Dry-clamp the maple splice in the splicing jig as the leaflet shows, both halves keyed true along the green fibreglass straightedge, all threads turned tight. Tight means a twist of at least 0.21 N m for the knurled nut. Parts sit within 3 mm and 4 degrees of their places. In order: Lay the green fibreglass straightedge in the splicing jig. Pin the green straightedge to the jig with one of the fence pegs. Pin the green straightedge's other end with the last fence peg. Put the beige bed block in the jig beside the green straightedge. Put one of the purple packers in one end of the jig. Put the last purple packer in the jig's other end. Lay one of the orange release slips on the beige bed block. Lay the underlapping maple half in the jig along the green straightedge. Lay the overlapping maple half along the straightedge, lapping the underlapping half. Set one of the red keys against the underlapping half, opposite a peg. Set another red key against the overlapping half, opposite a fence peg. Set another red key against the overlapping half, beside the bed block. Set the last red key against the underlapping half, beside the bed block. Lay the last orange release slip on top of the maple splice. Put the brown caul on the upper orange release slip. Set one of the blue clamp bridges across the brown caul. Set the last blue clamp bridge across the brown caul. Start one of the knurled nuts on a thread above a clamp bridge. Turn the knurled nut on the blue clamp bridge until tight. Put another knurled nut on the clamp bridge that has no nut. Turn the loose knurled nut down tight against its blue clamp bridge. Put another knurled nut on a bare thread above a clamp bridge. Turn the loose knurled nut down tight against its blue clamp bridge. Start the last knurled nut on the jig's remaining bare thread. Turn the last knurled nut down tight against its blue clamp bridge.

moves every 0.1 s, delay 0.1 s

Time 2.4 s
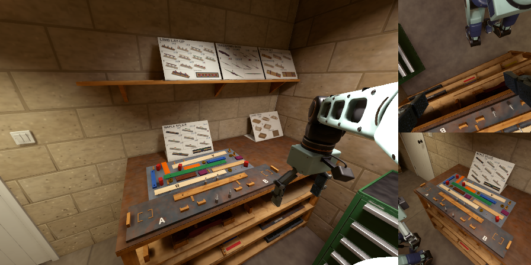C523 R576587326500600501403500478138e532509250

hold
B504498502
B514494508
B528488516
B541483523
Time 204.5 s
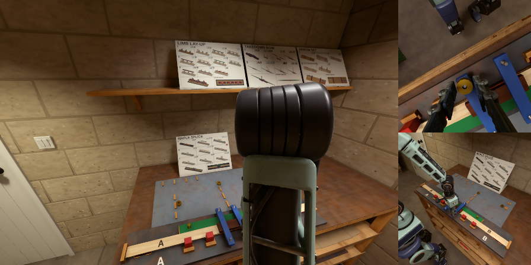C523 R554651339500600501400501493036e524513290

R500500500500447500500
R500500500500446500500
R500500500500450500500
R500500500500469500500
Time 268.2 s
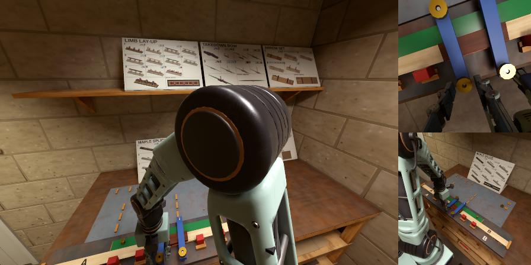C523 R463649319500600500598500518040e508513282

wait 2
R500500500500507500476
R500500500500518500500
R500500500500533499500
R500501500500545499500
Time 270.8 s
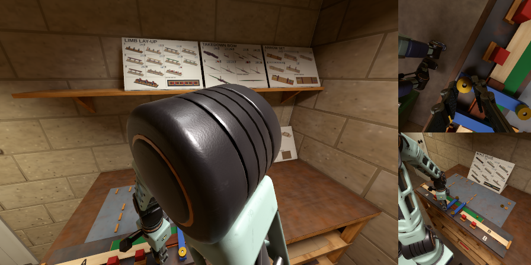C523 R463649319499600500424499565028e500513274

R500501499500552499500
R500501499500553499500e490502492
R500501499500552500500
R500501499500553500500
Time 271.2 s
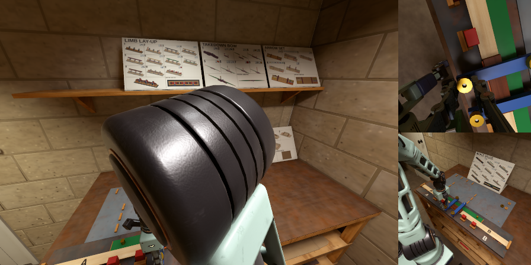C523 R463649319500600501492499600028e498514271

R500501500500552500500
R500501500500547500500
R500501500500530500500
R500501500500512500500
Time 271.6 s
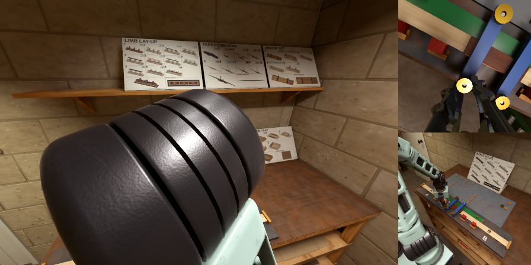C523 R463649319500600500563500577028e495514268

hold
hold
R500501500500491500510
R500501500500481500508
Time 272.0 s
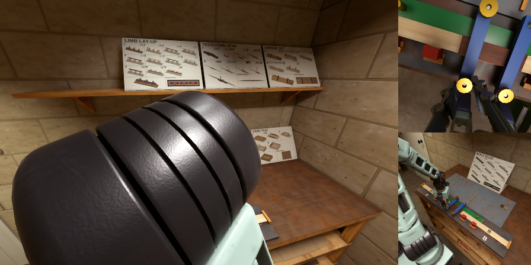C523 R463649318500600500571500570028e494514267

R500501501500466500500
R500500501499454500500
R500499500499448500500
R500499500500448500500
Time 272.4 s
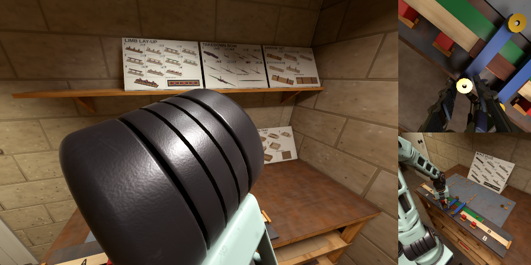C523 R463649319500600500531500595037e496514270

R500500500500447501500
R500500500499447501500
R500500500499448500500
R500500500500447500500
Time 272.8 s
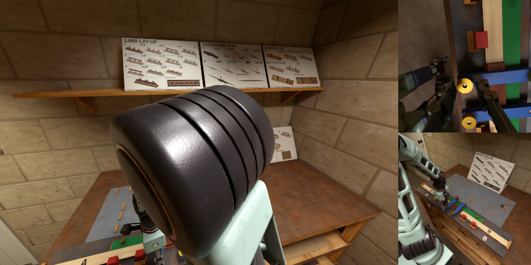C523 R463649319500600500454500589037e499513273

R500500500500447500500
R500500500500448500500
R500500500499447500500e502500502
R500500500499447500500
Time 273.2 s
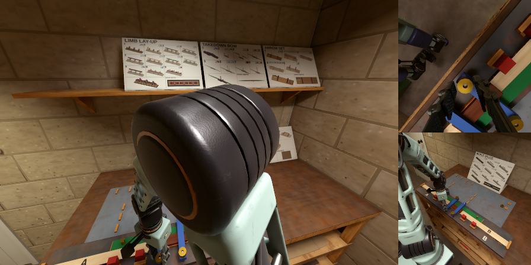C523 R463649319500600500404500528037e501513275

R499500500500447500500
R500500500500448501500
R500500500499447500500
R500500500499448500500
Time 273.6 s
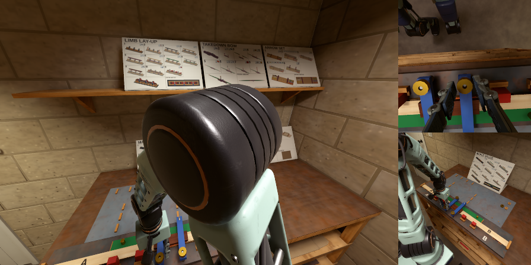C523 R463649319500600500413500450037e503513276

R500500500500447500500
R500500500500447500500
R500500500500447500500
R500500500499447500500
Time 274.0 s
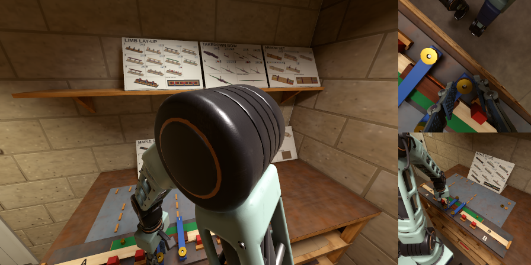C523 R463649319500600500475500403037e504513278

R500500500499447500500
R500500500500448501500
R500500500500447501500
R500500500500448500500
